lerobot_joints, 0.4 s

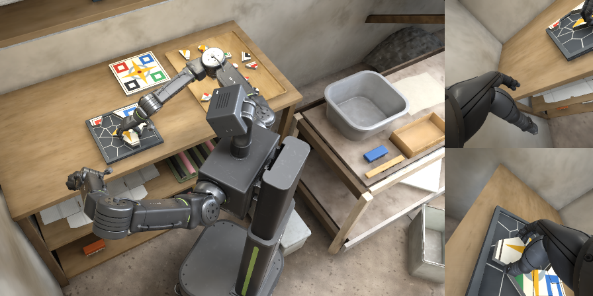R joints 100 33 -111 103 67 -43 47, 546 -38 51, 0 0 -100, 80 59 0, 55, tips 13 4 105, 20 73 106, 6 70 105, -9 35 47, -18 35 43. L joints -32 134 16 117 78 -25 57, 519 270 110, 0 -1 -100, -98 18 0, 79, tips 13 7 104, 20 -85 106, 5 -85 105, -8 -34 55, -18 -33 50. Torso joints 637. Base. Camera -242 790 1492, 25 -54 -80, -87 -48 6
{"right_j1.pos": 99.8, "right_j2.pos": 32.8, "right_j3.pos": -111.2, "right_j4.pos": 102.9, "right_j5.pos": 67.1, "right_j6.pos": -43.3, "right_j7.pos": 46.6, "right_grip.pos": 69, "right_thumb_x.pos": 12.9, "right_thumb_y.pos": 4.1, "right_thumb_z.pos": 105.0, "right_index_x.pos": 19.9, "right_index_y.pos": 73.4, "right_index_z.pos": 105.5, "right_middle_x.pos": 5.5, "right_middle_y.pos": 70.4, "right_middle_z.pos": 105.3, "right_ring_x.pos": -8.7, "right_ring_y.pos": 35.1, "right_ring_z.pos": 47.4, "right_little_x.pos": -18.3, "right_little_y.pos": 34.9, "right_little_z.pos": 42.8, "left_j1.pos": -32.5, "left_j2.pos": 133.8, "left_j3.pos": 15.6, "left_j4.pos": 116.6, "left_j5.pos": 78.2, "left_j6.pos": -25.4, "left_j7.pos": 57.5, "left_grip.pos": 98, "left_thumb_x.pos": 13.0, "left_thumb_y.pos": 6.9, "left_thumb_z.pos": 104.4, "left_index_x.pos": 19.7, "left_index_y.pos": -84.7, "left_index_z.pos": 105.6, "left_middle_x.pos": 5.5, "left_middle_y.pos": -84.9, "left_middle_z.pos": 105.4, "left_ring_x.pos": -8.2, "left_ring_y.pos": -33.9, "left_ring_z.pos": 55.5, "left_little_x.pos": -17.6, "left_little_y.pos": -33.3, "left_little_z.pos": 50.0, "t1.pos": 636.8, "forward.pos": 0.0, "left.pos": 0.0, "turn_left.pos": 0.0}

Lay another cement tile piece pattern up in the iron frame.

{"right_j1.pos": 99.4, "right_j2.pos": 32.7, "right_j3.pos": -111.5, "right_j4.pos": 102.9, "right_j5.pos": 67.3, "right_j6.pos": -43.2, "right_j7.pos": 46.0, "right_grip.pos": 50, "right_thumb_x.pos": 12.9, "right_thumb_y.pos": 19.3, "right_thumb_z.pos": 103.9, "right_index_x.pos": 19.1, "right_index_y.pos": 65.8, "right_index_z.pos": 105.5, "right_middle_x.pos": 5.5, "right_middle_y.pos": 62.8, "right_middle_z.pos": 104.2, "right_ring_x.pos": -8.9, "right_ring_y.pos": 35.3, "right_ring_z.pos": 47.3, "right_little_x.pos": -18.0, "right_little_y.pos": 34.9, "right_little_z.pos": 42.6, "left_j1.pos": -32.5, "left_j2.pos": 133.8, "left_j3.pos": 15.6, "left_j4.pos": 116.6, "left_j5.pos": 78.2, "left_j6.pos": -25.4, "left_j7.pos": 57.4, "left_grip.pos": 98, "left_thumb_x.pos": 12.9, "left_thumb_y.pos": 7.4, "left_thumb_z.pos": 104.3, "left_index_x.pos": 19.6, "left_index_y.pos": -83.8, "left_index_z.pos": 105.6, "left_middle_x.pos": 5.5, "left_middle_y.pos": -84.7, "left_middle_z.pos": 105.4, "left_ring_x.pos": -8.2, "left_ring_y.pos": -33.9, "left_ring_z.pos": 55.8, "left_little_x.pos": -18.2, "left_little_y.pos": -33.4, "left_little_z.pos": 49.3, "t1.pos": 636.9, "forward.pos": 0.0, "left.pos": 0.0, "turn_left.pos": 0.0}
